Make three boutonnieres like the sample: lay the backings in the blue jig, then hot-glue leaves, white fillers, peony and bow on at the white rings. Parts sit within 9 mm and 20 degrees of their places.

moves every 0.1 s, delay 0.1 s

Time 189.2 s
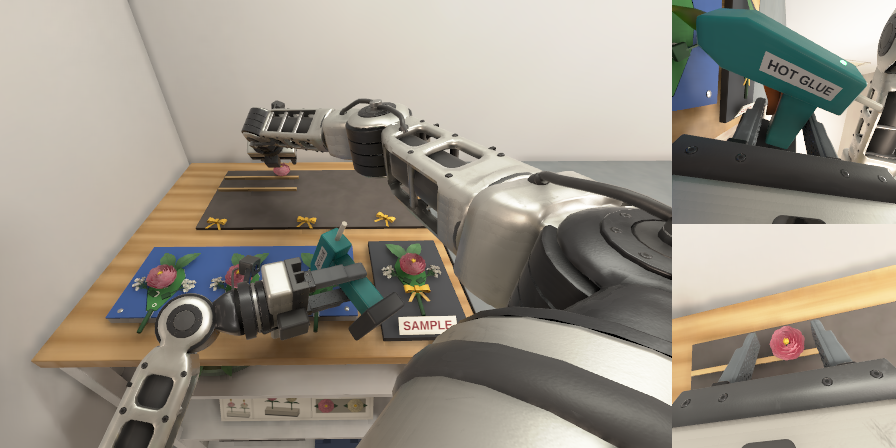C540 R460594426499571571600500502064e514540341 L508579313593509536513401492045e445596225 E454540

R500511500
R500507500
hold
hold
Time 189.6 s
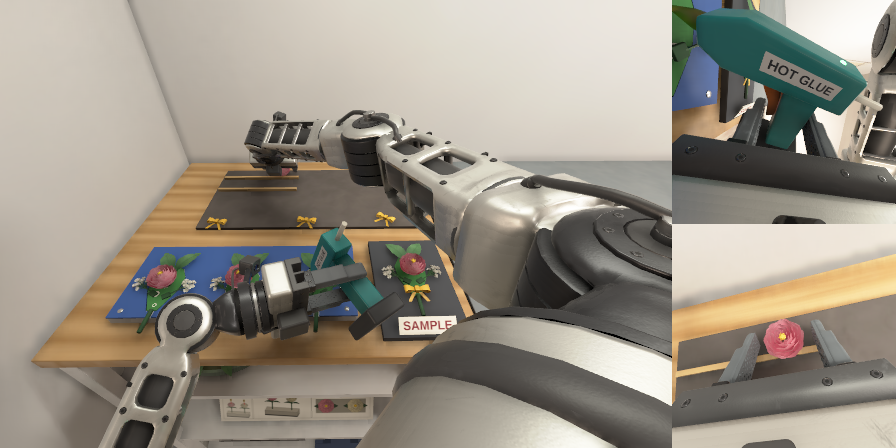C540 R460598426499571571600500502064e513542340 L508579313593509536513401492045e445596225 E454540

R500500500500499500481 L500500500500500500507
hold
hold
hold
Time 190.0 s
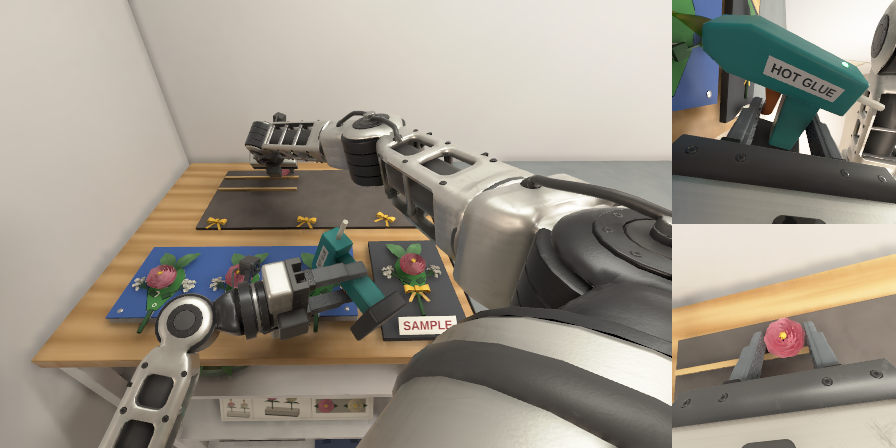C540 R460598426498571571600500503048e513542340 L508579313593509536513401492052e445596225 E454540

R500500500500500500497
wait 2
R500488500 L500489500
R501476498 L498480499
R503468492500496500500e524478509 L489480497500498500500
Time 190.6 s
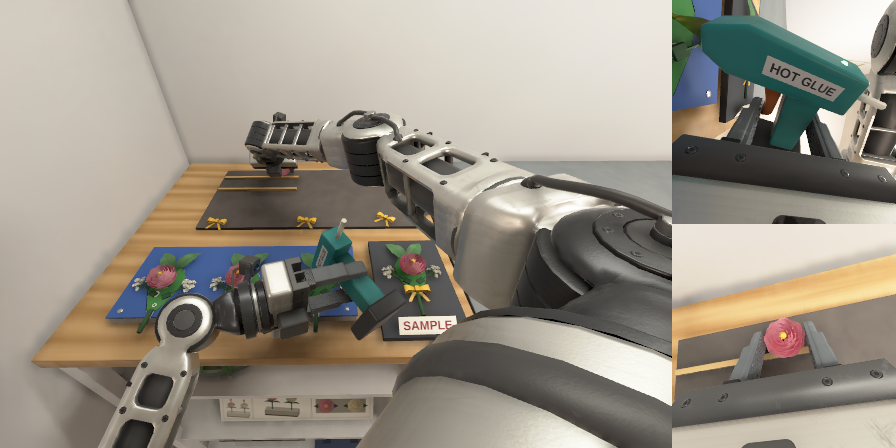C540 R460595426498571571600500503048e515540341 L508576313593509536513401492052e444595226 E454540

R505470483500492500500e538477510 L478488495499496500500
R508481472500487500500e550482509 L467496491498494500500
R510493463499483500500 L460500487497492500500
R512500456499479500500 L455503482497490500500
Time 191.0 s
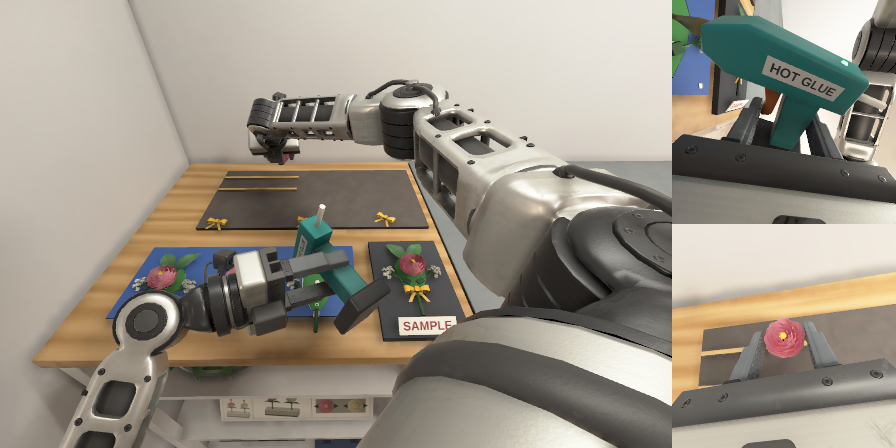C540 R462585419490570570599500514048e528533344 L500572311591510541513401494052e439596223 E454540

R514500449500475500500 L452503475497489499500
R516500443500473500500 L452504467496488499500
R517501440500472500500 L456504459496487500500
R516501439499472500500 L462505454496487500500e491503436
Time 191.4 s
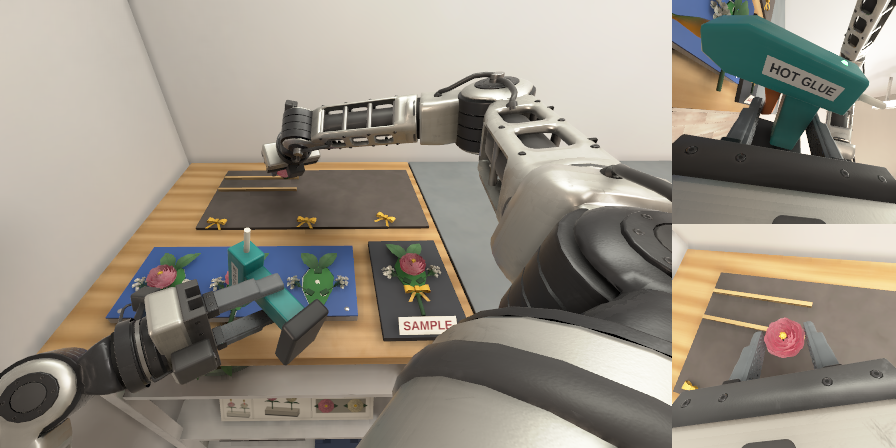C540 R468585399467571563588500547048e554532343 L480574300583512555513401502052e430599205 E454540

R517501438499471500500 L469505449496488500500e497498431
R517500438500471500500 L476504450496489500500e500493433
R518500438500471500500 L486502461497492500500
R518501438499472500500 L493502475498495500500
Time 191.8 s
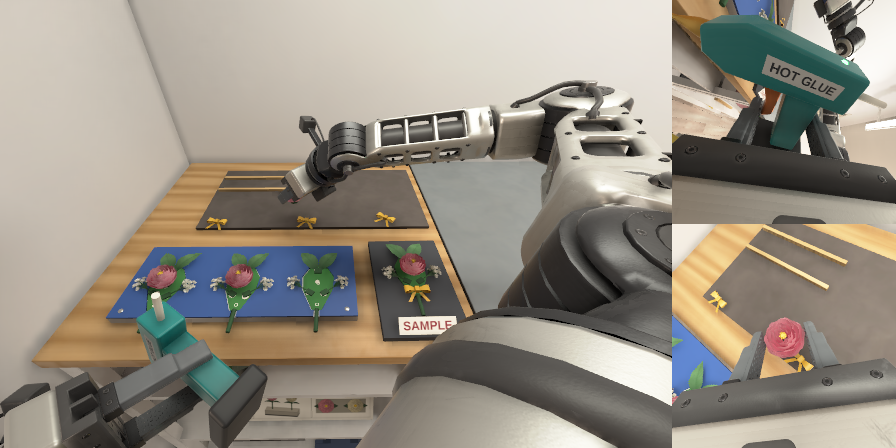C540 R476585373445571544562500578048e575532334 L466576279571516568513401510052e428598177 E454540

R518501438499472500500 L497501489
R518501438500471500500
R519500440500472500500
R517500447500475501500e522502472
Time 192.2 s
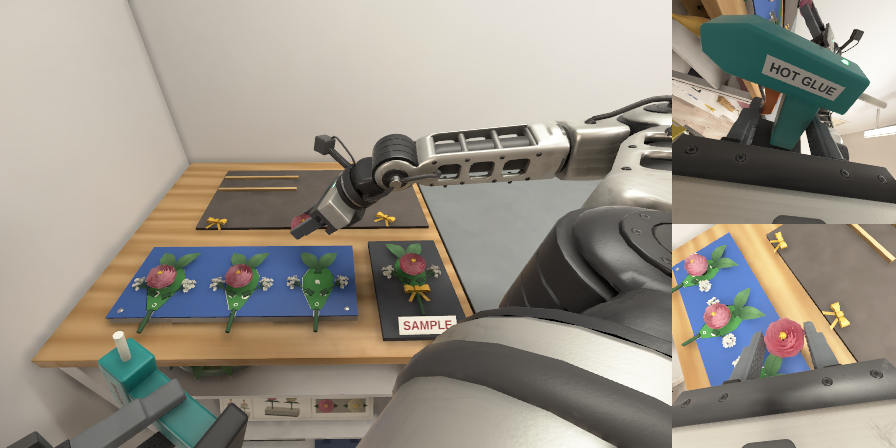C540 R484585346432571518526500597048e591533322 L464576273568518571512402513052e429596168 E454540

R512500460500482500500e515504481
R507500476500488500500
R503501489
R501501497
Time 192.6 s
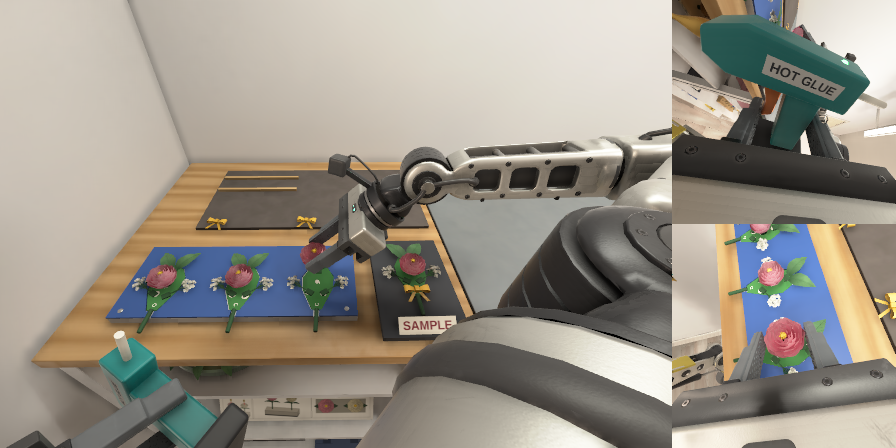C540 R489584329429571500499500600048e598534314 L464576273568517571512402513052e429596168 E454540

R500501500499500500500
R500500501
hold
hold
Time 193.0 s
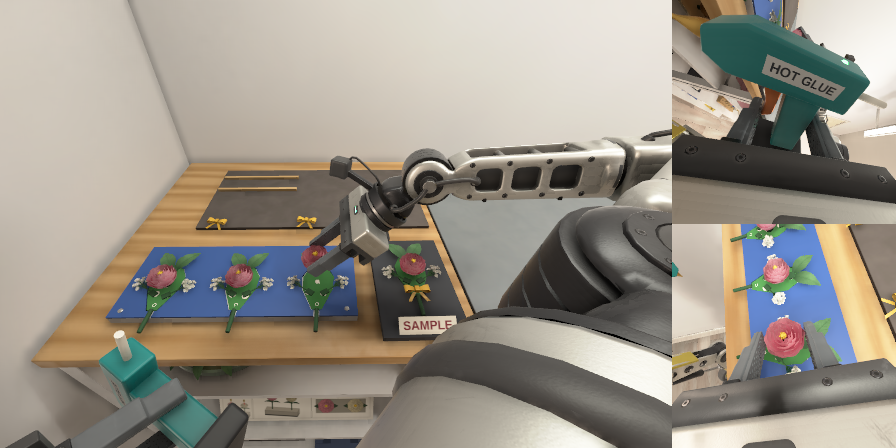C540 R490585328429571498497501600048e598534313 L464576273568517571512402513052e429596168 E454540

R501505500
R501510500
R501516499501500500500
R501520499
